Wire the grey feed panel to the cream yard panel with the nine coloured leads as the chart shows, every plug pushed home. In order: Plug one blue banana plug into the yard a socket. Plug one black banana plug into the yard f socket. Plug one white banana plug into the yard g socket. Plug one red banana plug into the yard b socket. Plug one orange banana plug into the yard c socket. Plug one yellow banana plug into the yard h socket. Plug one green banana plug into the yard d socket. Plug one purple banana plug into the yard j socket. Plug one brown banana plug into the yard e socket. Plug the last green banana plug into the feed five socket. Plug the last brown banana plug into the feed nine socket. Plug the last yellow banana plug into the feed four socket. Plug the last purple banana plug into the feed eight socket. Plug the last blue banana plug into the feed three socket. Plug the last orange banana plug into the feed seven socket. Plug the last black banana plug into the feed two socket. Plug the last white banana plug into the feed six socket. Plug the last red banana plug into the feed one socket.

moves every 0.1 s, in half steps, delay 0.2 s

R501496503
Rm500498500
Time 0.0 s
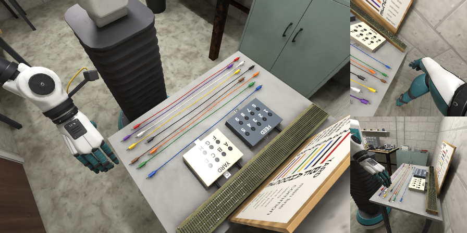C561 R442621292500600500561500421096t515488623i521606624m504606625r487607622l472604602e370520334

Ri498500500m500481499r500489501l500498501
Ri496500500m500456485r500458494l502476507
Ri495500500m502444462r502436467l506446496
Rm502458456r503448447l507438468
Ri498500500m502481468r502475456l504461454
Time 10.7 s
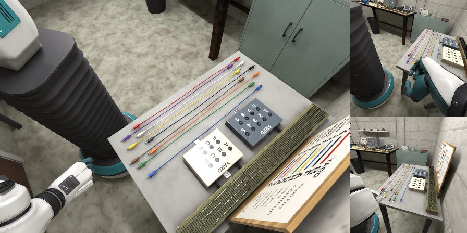C561 R416642279467588533569499572005t517532606i518562607m506543574r490540566l479539560e347614275

R500496504 B497492507
hold
B499498502
B499496505
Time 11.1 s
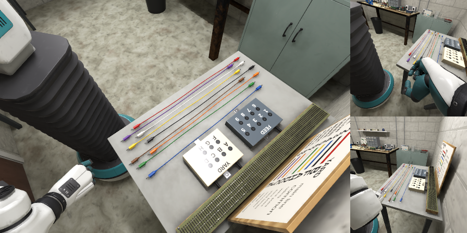C561 R417641278466588532567499574005t517532606i518562607m506543574r490540566l479539560e347614272

B498493510
B497490514
B496487519
B495483523
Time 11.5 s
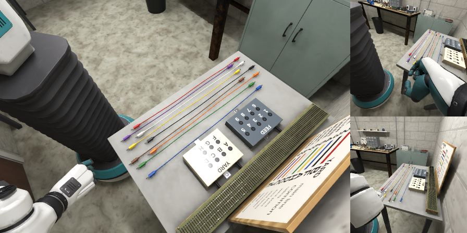C561 R418641278465588531565500576005t517532606i518562607m506543574r490540566l479539560e348614270

B494480527
B494477531
B493475535
B492473538
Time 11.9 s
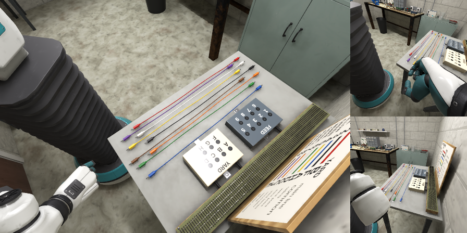C561 R420641276463588528560499580005t517532606i518562607m506543574r490540566l479539560e352614263

B491470541
B491467545
B490465549
B490463551
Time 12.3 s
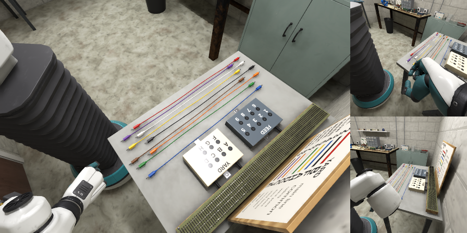C561 R425641274460588524550500586005t517532606i518562607m506543574r490540566l479539560e359614253

B490461553
B489459556
B488457559
B488456560
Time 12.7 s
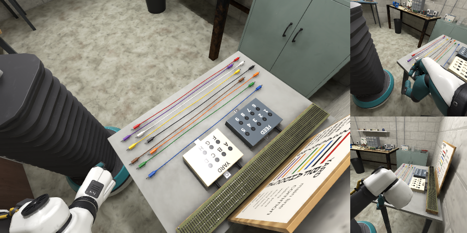C561 R431641273457588518537499593005t517532606i518562607m506543574r490540566l479539560e369614241

B489456561
B488454563
B488454563
B488453564
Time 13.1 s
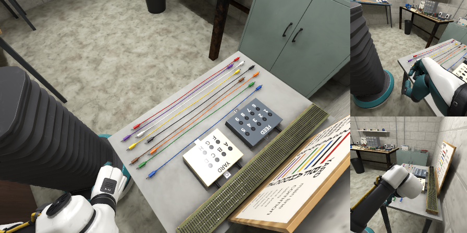C561 R438641272454588510519499598005t517532606i518562607m506543574r490540566l479539560e384614230

B488453565
B488453564
B488453564
B488453564
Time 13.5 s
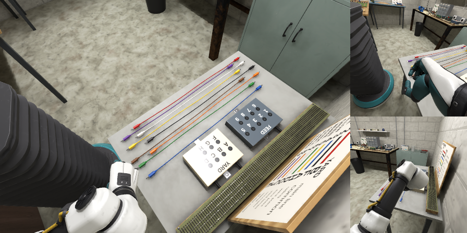C561 R446641273453588501501499600005t517532606i518562607m506543574r490540566l479539560e400614222

B488454563
R499498502 B488455561
B488457560
B489458559
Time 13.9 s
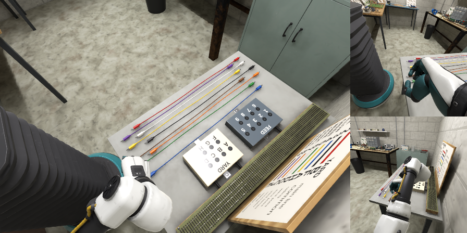C561 R454641275454588492482499598005t517532606i518562607m506543574r490540566l479539560e418614216

B489458557
B489460554
B490462552
B490464550
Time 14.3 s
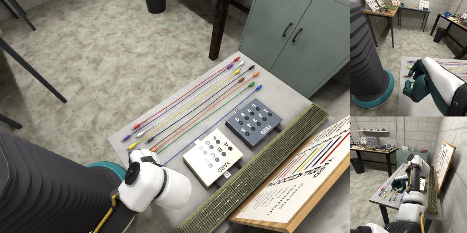C561 R460641279456588484466499594005t517532606i518562607m506543574r490540566l479539560e435614214

B491467546
B491469543
B492471540
B492473537
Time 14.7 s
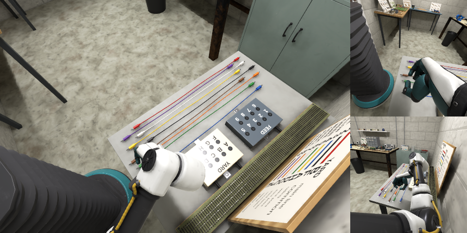C561 R465641282458588478453499588005t517532606i518562607m506543574r490540566l479539560e449614215

B493477532
B494480528
B495482524
B496485521
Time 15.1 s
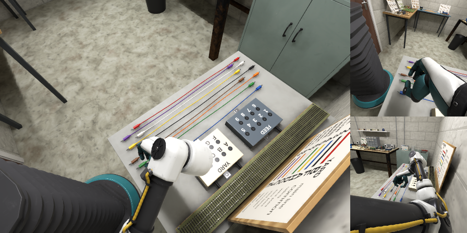C561 R469642285461588474444499583005t517532606i518562607m506543574r490540566l479539560e458614217

B497489516
B497492512
B498495507
hold
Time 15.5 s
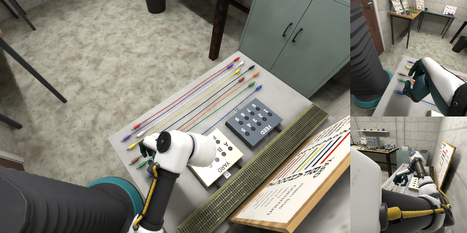C561 R470641287462588472439499579005t517532606i518562607m506543574r490540566l479539560e463614218

hold
hold
hold
hold
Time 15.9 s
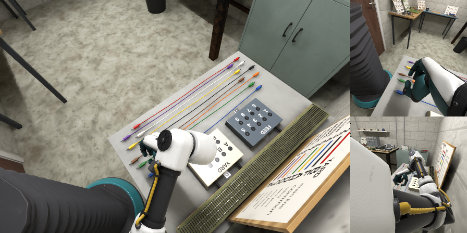C561 R470641287463588472439499579005t517532606i518562607m506543574r490540566l479539560e464614218

R500514494
R503534488
R504566484
R505588483500498500500
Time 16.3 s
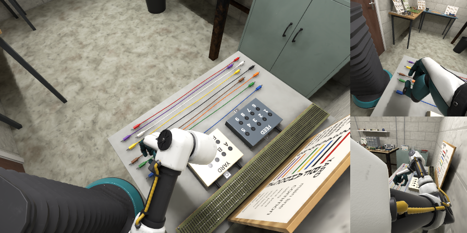C561 R471643287463588472439499579005t517532606i518562607m506543574r490540566l479539560e463615217

R502594486
R503582488
R500564494499500497500
R500544496
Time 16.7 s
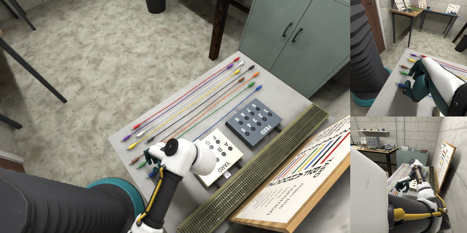C561 R472660284462588471438499578005t517532606i518562607m506543574r490540566l479539560e458620219

R498522499
R498506499
hold
hold
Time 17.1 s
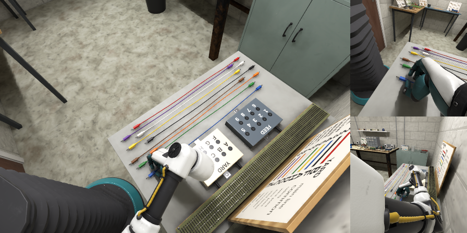C561 R472668283463588471438500579005t517532606i518562607m506543574r490540566l479539560e456622220

hold
R498508499500498500500
R498518499
R497524501
R497520501
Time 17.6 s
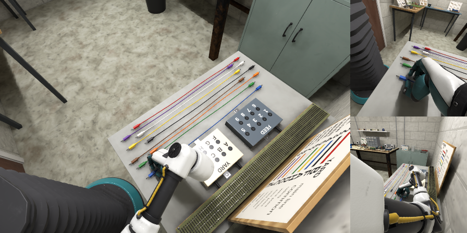C561 R472670283463588471437500578005t517532606i518562607m506543574r490540566l479539560e455622221

R498516499
R498512499
hold
hold
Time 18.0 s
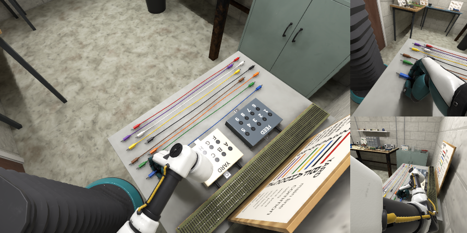C561 R472674283463588471437500578005t518532606i518562607m506543574r490540566l479539560e454623223

Rt499504501i500496501
hold
hold
Rt499503500i500495500
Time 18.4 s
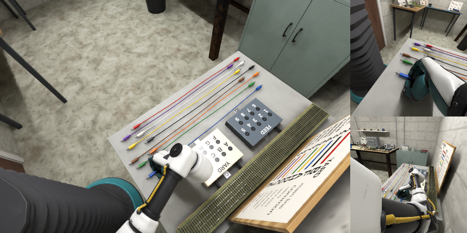C561 R472674283463588471437500578002t518535606i518559608m506543574r490540566l479539560e454623223

hold
Rt499497500i500499500
Rt500502498i501496498m500500499r500500499l500500499
Rt500507496i501492496m500500497r500500497l500500497
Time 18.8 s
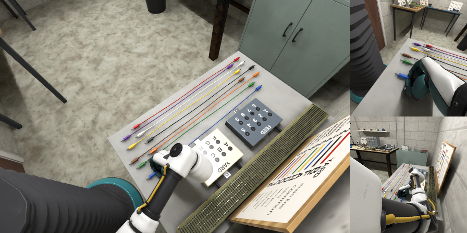C561 R472674283463588471437500578000t518536606i519556608m506543574r490540566l479539560e454623223

Rt501511494i502490494l501500497
R498494499i502491495m500500497r500500497
R496486498t501511495i502490495m500500497r500500497l501501498
R496474498t500509496i501492497m500500497l501500498
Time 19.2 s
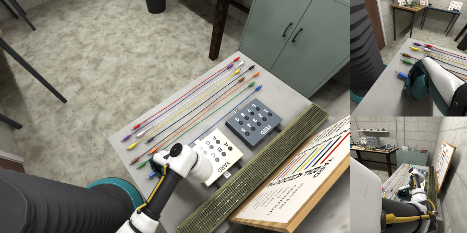C561 R472674283463588471437500578000t519537605i519554606m506543571r490540563l479539557e454623223

R496462498t500506498i500496499m500500497r500500497l500500498
R498454499t500505498m500500497r500500497l500500498
R498452499m500500497l500500498
R497466501t500506497m500500497r500501497l500501498
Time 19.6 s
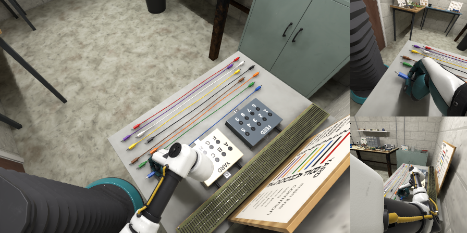C561 R472668283463588471437500578000t518537606i519553607m507543567r490540560l479540554e456622220

Rm500500497l500501498
hold
hold
R498486504502504490500m500501499r500501499l500501499
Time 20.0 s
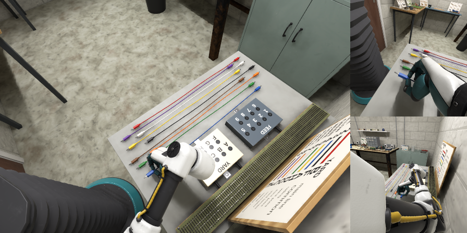C561 R472664283463588471437500578000t518537606i519553607m507543564r490541557l478541552e457621219

R500476506504512476500
R508462512506520459500
R517456516507526448500r499501499
R530454521509528443500
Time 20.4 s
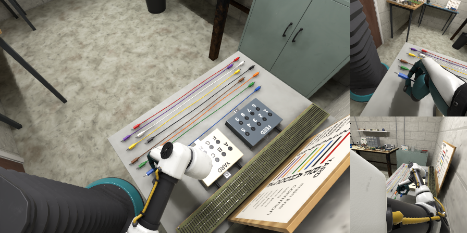C561 R474661285474593475443507582000t518537606i519553607m507544563r490542557l478542551e457620213

R537460524510528441500
R546464524510530441500t501507497i501494498m500501500r500501500
R551468524510530441500t501508496i501493497
R559470525510530441500t501509495i502492496
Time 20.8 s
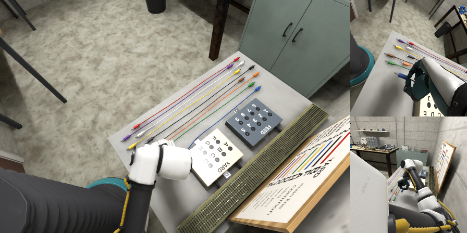C561 R482654289508598482466519592000t518537606i519553607m507545563r490542556l478542551e455621207

R563472526508528440500t501511494i502490494
R569474527509528438500t502512493
R572478524506530440500t502513493i500489493
R581480525506530440500
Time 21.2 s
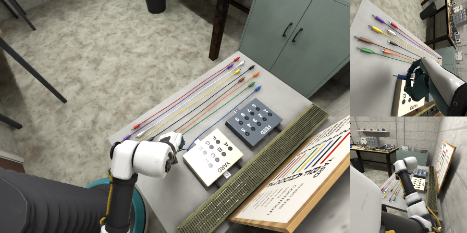C561 R496648294542589484493521598000t517538606i520553607m507545563r490543556l478542551e445629215

R587482526506530440500
R593486526507530438500
R600488525509530438500
R607492524508528440500
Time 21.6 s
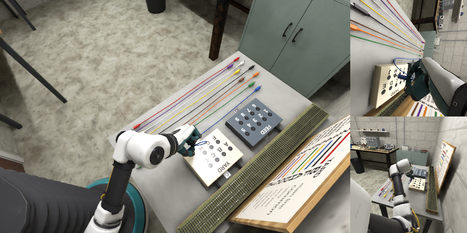C561 R514643298569568476521513597000t517538606i520553607m507545563r490543556l478542551e436634227

R610498522506526444500
R606506516506522450500
R598514509505518457500
R574520499502512468500
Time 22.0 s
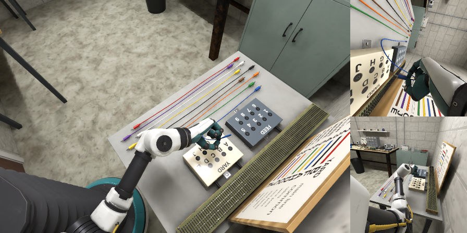C561 R536642302584541464541496591000t517538606i520553607m507545563r490543556l478542551e438631236

R551524491502508479500
R526522489
R509518493t502510495i501491495
R499512497501500498500t501506497i500495497m500500499r500501499
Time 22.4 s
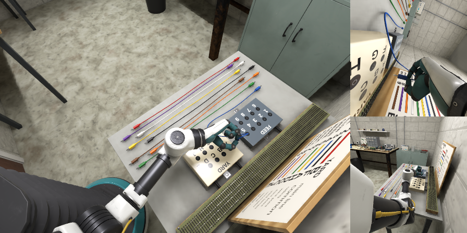C561 R548646301587528459546488588000t517538606i520553607m507545563r490543556l478542551e444627239

R498506499
R498502499i501495497
hold
hold
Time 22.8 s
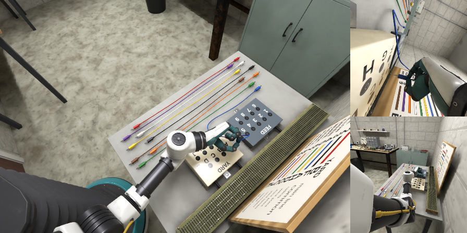C561 R549648301587527459546487588000t517538606i519553608m507545562r490544556l478542551e445627240

hold
hold
R497496497
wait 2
R496494498
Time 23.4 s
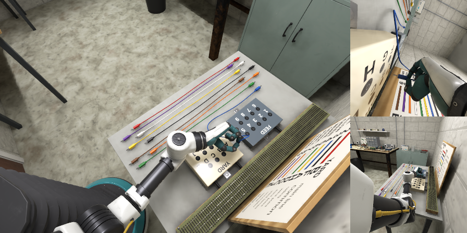C561 R549648301587528459546487588000t517538606i519553608m507545562r490544556l478542551e445627239

hold
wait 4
R493498501
R490500502
R487502505
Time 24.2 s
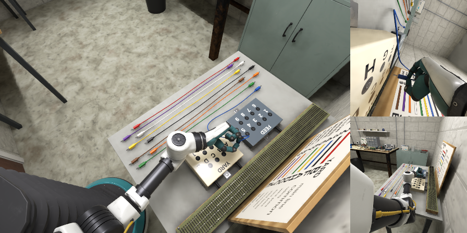C561 R548648301587528459546487588000t517538606i519553608m507545562r490544556l478542551e445627239

R488504503
R488508502
R494508500
R496508500
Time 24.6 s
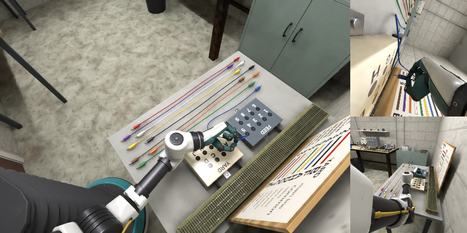C561 R546650302587528459546487588000t517538606i519553608m507545562r490544556l478542551e443628240

R498506499
R497506497504500500500
R496504494509500499500
R496502494509500499500
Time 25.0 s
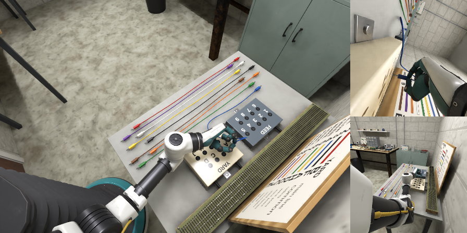C561 R546652302587528459546487588000t517538606i519553608m507545562r490544556l478542551e443628240

hold
hold
hold
R496502500
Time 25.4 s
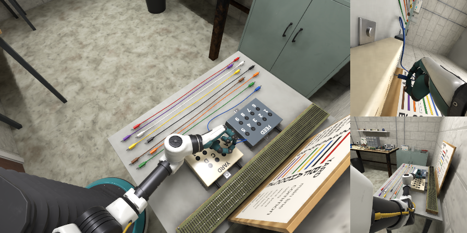C561 R546653301587529460546483587000t517538606i519553608m507545562r490544556l478542551e443628239

R496508500
R494514498
R495516496i501493497m500500501
R495518496t502508496i501492496
R496518498t502509495i501491495
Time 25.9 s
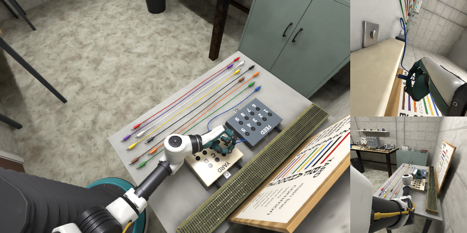C561 R546654301587529460546483587000t516538606i519554608m507545562r490544556l478542551e443628239

R494520498t503510494i502490494
R494520498t503511494i502489493
Rt503512493i503488492
hold
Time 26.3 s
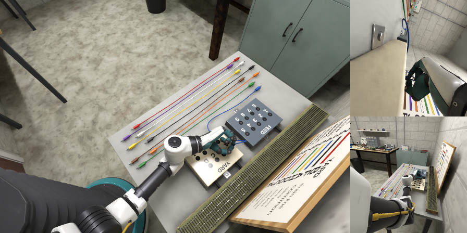C561 R546655301587529460545482587000t516539606i519554608m507545563r490544556l478542551e444627240

hold
hold
R497504497
R496498498
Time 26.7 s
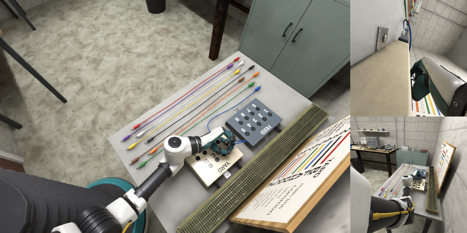C561 R546656301587529460545482587000t516539606i519554607m507545563r490544556l478542551e444628240

R498494499
R498490499
Rt503510495i502490495
Rt502506497i501493497m500500499
